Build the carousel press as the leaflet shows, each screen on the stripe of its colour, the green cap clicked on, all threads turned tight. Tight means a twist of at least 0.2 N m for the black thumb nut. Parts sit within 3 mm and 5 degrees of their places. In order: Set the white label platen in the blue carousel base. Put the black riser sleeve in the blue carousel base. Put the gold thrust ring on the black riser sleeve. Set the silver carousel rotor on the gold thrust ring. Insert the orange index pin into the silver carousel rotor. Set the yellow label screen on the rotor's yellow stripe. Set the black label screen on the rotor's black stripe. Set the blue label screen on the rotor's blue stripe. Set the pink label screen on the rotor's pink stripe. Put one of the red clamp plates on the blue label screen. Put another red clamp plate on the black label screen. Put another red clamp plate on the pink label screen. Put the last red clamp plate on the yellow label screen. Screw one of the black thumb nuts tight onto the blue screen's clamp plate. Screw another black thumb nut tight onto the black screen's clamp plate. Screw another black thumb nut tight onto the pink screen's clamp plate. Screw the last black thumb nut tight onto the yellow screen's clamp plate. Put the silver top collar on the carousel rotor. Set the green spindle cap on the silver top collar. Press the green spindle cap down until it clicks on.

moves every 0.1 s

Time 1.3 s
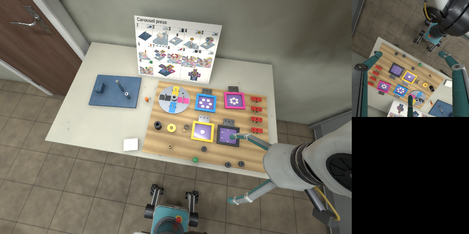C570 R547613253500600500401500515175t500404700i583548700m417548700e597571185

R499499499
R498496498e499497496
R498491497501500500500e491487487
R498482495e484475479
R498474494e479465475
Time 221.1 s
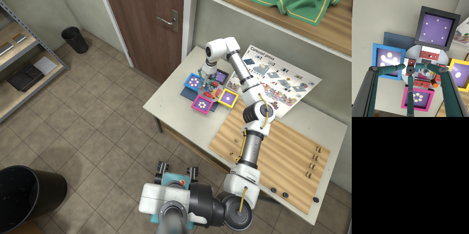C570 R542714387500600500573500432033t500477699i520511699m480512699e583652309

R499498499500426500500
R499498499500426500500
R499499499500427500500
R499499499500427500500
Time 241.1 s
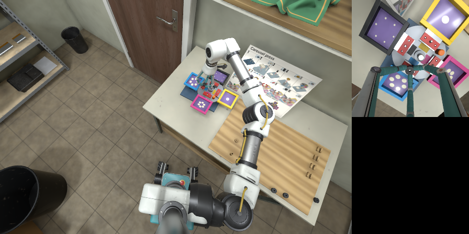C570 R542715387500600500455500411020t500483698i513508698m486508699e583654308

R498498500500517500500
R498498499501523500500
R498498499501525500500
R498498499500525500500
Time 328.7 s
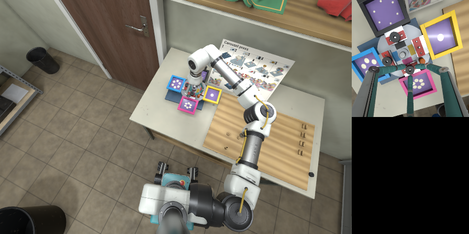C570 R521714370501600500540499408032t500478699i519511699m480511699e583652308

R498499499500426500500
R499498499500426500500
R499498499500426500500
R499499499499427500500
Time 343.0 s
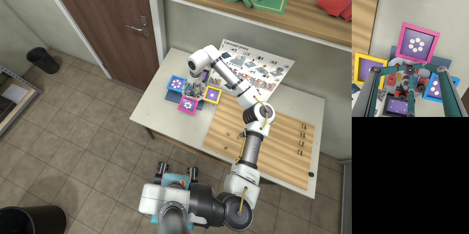C570 R521715371500600500417500555024t500481699i517505699m486511699e583654308

R498497499500472500500t500498500i501501500m498500500
R498498500500457500500t500497500i503502500m497502500
R498499500500444500500t500497500
R499499499500438500500
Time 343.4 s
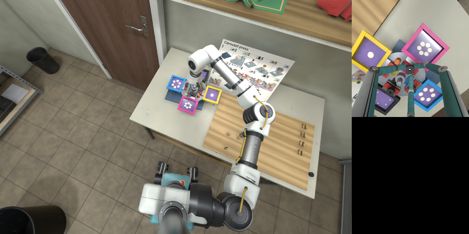C570 R520714371500600500400500510030t500478699i520507699m483513699e583654308

R499499499500436500500i501502500m498500500
R499498499500436499500i501503500
R499499499500436499500t500499500i501503501m498499500
R499499499500436499500i500502501
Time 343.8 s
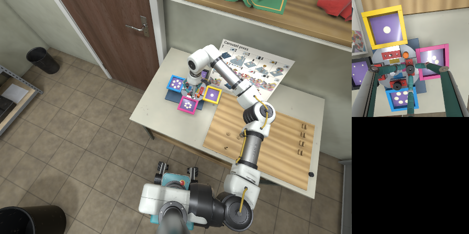C570 R520714371500600500419500441034t500477699i521511699m480512699e583653308

R499500499500435500500m499500500
R499500499500436500500i500501500m499500500
R499500499500450500500
R499500499500470500500
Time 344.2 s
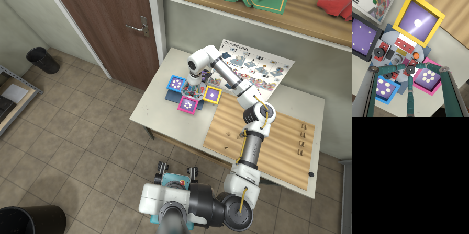C570 R520715371500600500472500404035t500476699i521512699m480512699e583653308

R499499499
hold
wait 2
R499499499500500499500
R500499499
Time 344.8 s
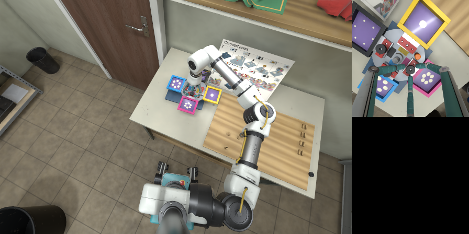C570 R520715371500600500478500402035t500476699i521512699m479512699e584653308

hold
hold
hold
Rt500504500i496498500m504498500
hold
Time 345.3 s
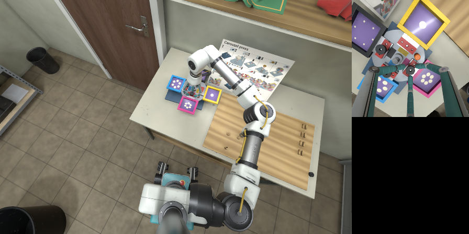C570 R521715371501600500478500402030t500479699i519511699m481511699e583653308

Rt500504500i496498500m504498500
Rt500504500i496498500m504497500
Rm503498500
Rt500503499i494497498m506496498
Rt500509497i486492495m513492495
Rt500514495i480489492m519489492
Ri481489492m519490492
Ri481489492m519490492
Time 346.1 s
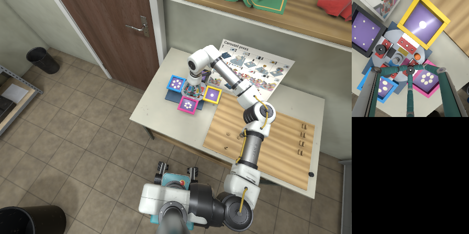C570 R521715371501600500478500402020t500484698i515508699m486508699e583653308

Rt500514495i480488491m520490492
Ri479487491m521489492
Rt500515494i478487490m522489491
Rt500515495
R499498499500502500500
R499498499500508500500
R499498499500516500500
R499498499500522500500
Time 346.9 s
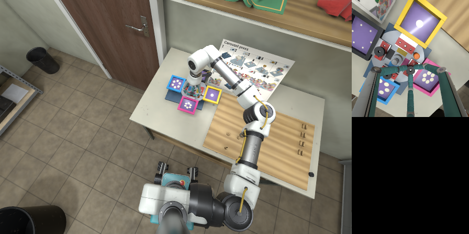C570 R521715371500600500471500404020t500484698i515508699m487509699e583653308

R499498499501525500500
R500498499501525500500i475489490m520487491
R500498498500525500500i474491490m517485492
R500498498500526500500i473493490m516484492
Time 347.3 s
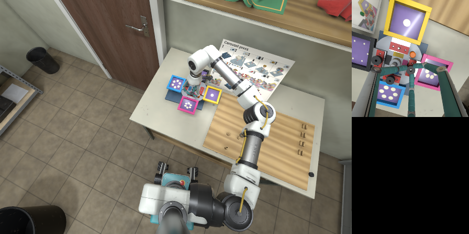C570 R521715371500600500443500418020t500484698i517504699m489511699e584653308

R499498498500526500500i472493490m516482492
R499498499500526499500i473496490m516481491
R499498499500525500500i472498491m515479491
R499498499500526500500i472500491m514478491
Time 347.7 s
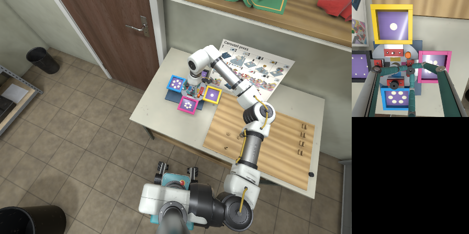C570 R521715371500600500422500438019t500484698i516502698m490512699e583653308

R499498499500525500500
R499498499500520500500i472502491m513476491
R498498499500515500500
R498498499500511500500t501514495i472504491m512474491
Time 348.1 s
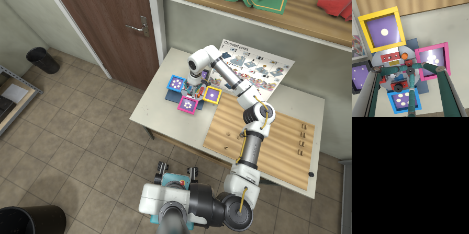C570 R521715371500600500410500456019t500484698i516502698m489512699e583654308

R499499499500510500500
R499499499500509500500t501514495i471505491m511473490
R499498499500509500500
R498498499500509499500t501515495m513472490
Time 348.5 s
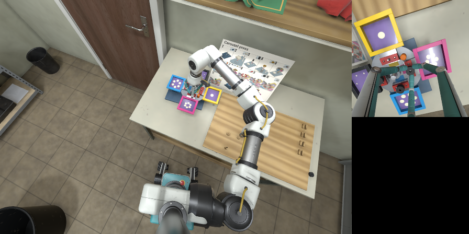C570 R521715371500600500406500465019t500484698i515503698m488512699e583654308

R499499499500499500500
hold
hold
hold
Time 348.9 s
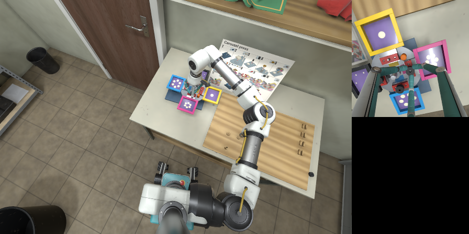C570 R521715371500600500407500463019t500484698i514504698m487511699e583654308

hold
R499498499500493500500t501510497i481501494m512482493
R500498499500485500500t500503499i494501499m503494499
R500497499500480500500t500499500i501500500m499500500
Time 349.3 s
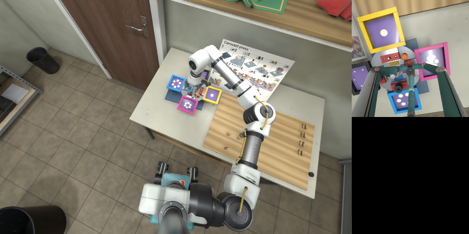C570 R521715371500600500411500453021t500483698i515504699m486512699e584654308

R500497499500479499500t500499500i501501500m499500500
R499497499500482499500t500498500i501501500m499500500
R499497499500485500500t500498500i502501500m499500500
R499497499500491500500t500498500m499501500
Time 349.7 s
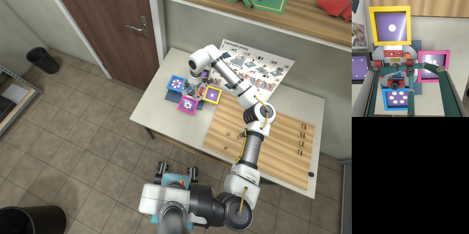C570 R521714371500600499423500437026t500481698i517505699m484513700e584653308

hold
Rt500501500
Rt500499500i502503500m498500499
Rt500498501i502504500m497499500
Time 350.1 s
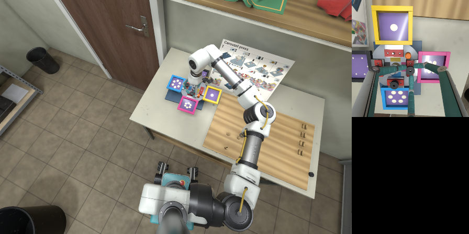C570 R521714371500600499424500435029t500480698i519507699m482513699e584653308

Rt500497501i502504500
R499495498t500496501i503504500m497500500
R501488497m497500500
R509480491t500497500
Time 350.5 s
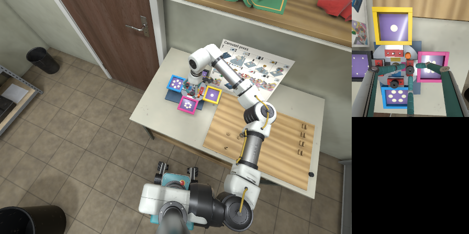C570 R522712370500600499424500435037t500476699i522512699m479513699e584653308

R524473482500499500500
R541476470500498500500t500499500
R555485460500495500500
R564496453500492501500
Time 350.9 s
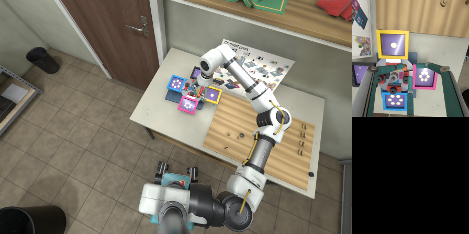C570 R535706361500600500426500432038t500474699i522512699m478512699e596650302

R567503450500488501500
R569505449500484501500
R568506449500479501500
R568507449500475501500
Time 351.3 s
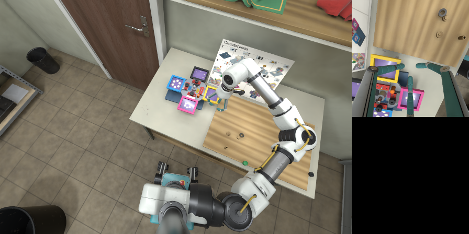C570 R558708345498600501440500420038t500474699i522512699m478512699e617653284

R568507449501472502500
R569507449501471502500
R569507449502470502500
R569507449502470502500
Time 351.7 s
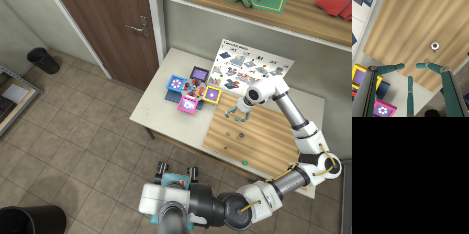C569 R581711329495600502470501405038t500474699i522512699m478512699e632656259

R568506449502469501500
R569507449502469501500
R568506450503469501500
R569507450503469501500
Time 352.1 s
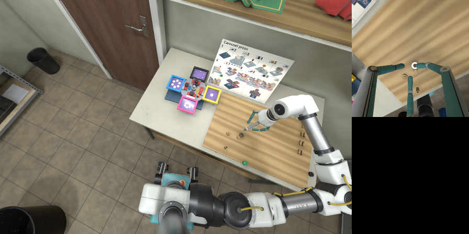C569 R603713313492600503504503400038t500474699i522512699m478512699e639655232

R569506449503469501500
R569506449504469501500
R569506449504469501500e493491435
R569507449504469501500e490492441
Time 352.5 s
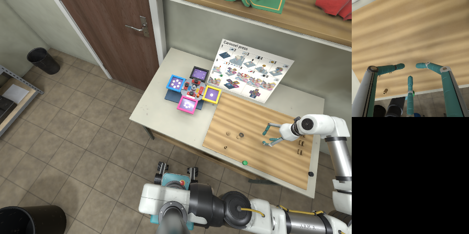C569 R627716297489599504538508408038t500474699i522512699m478512699e639652208

R569507450504469501500e489494450
R569507450505470501500e489494459
R569507449505471501500e489496464
R569507449505473500500e491498473
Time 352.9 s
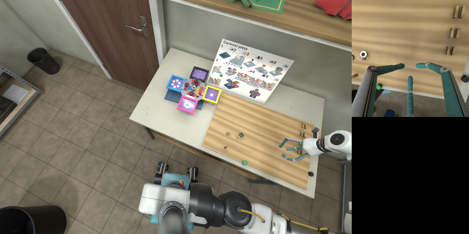C569 R650719281486599505566514426038t500474699i522512699m478512699e635650192

R569507449504476500500e493501480
R568507449504480500500
R568507449503484499500
R565510451502488499500
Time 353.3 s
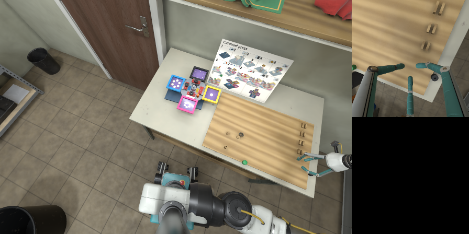C569 R673722265484598507580517443038t500474699i522512699m478512699e633650187

R560514456501492499500
R547518465
R531519477
R516515487
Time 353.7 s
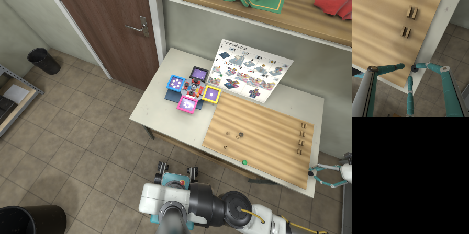C569 R688728255483598506583518448038t500474699i522512699m478512699e633650189

R505509494
hold
hold
hold
hold
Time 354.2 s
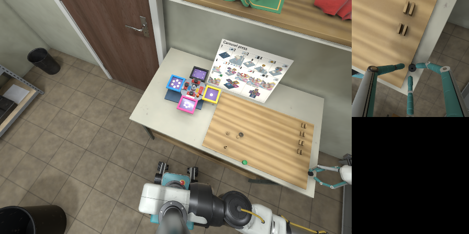C569 R689730254484599506583517447038t500474699i522512699m478512699e633650189

hold
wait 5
R499504499501498499500
R499511499501496498500e500506501
R499517498
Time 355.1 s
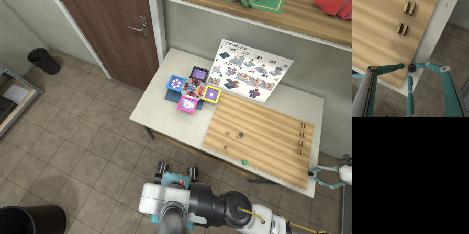C569 R689731254484599506584517448038t500474699i522512699m478512699e633650188

R499518499501498498500
R499513499
hold
hold
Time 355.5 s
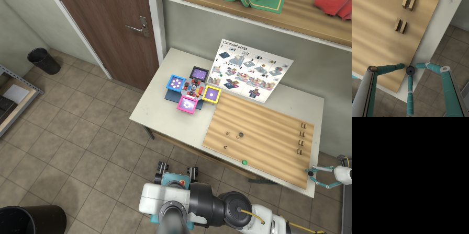C569 R689737254486599507586516451038t500474699i522512699m478512699e633652188

hold
hold
Rt500504500i496499500m504498500
hold
Rt500504500m504498500
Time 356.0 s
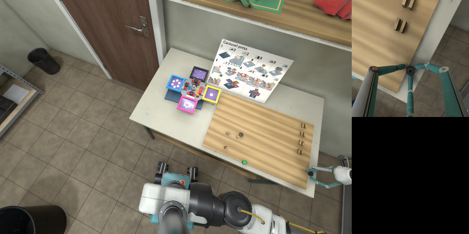C569 R689737254486599507586515451031t500478699i519511699m481511699e633652188

Rt500504500i497498500m504498500
Rt500504500i497498500
Rt500499500i501500500m500499500
Rt500504499i494497499m506496498
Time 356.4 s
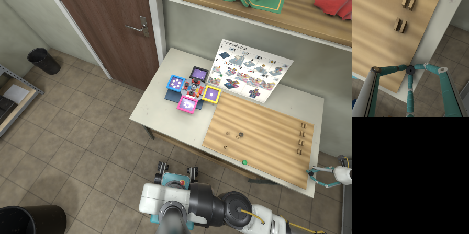C569 R689737254486599507586515451025t500481699i517510699m484509699e633652188

Rt500509497i488493496m513492495
Rt500516495i480489493m520489492
hold
Rt500512496i482490493m517491494
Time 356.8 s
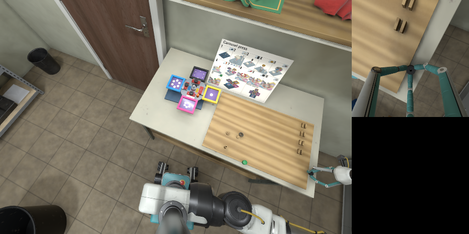C569 R689737254486599507586515451020t500484698i516509699m486507698e633652188

Rt500510497i484491494m515492494
Rt500509497i485491494m514493495
hold
Ri486492495
Rm513493495
hold
